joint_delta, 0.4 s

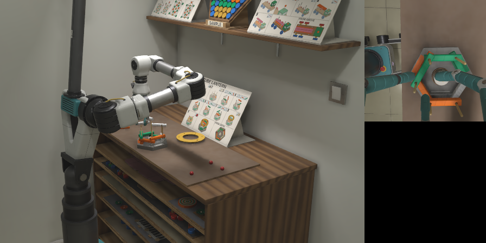R joints 111 19 -85 106 -76 95 -57, 405 57 131, 0 0 -100, 82 -57 0, 37, tips 0 -26 199, 21 12 200, -22 13 200. Torso joints 246. Base. Camera -832 -1754 863, 60 73 -32, 77 -64 0

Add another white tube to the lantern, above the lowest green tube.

R514498509490516512496499t500499500i500500500m500500500 B500500500
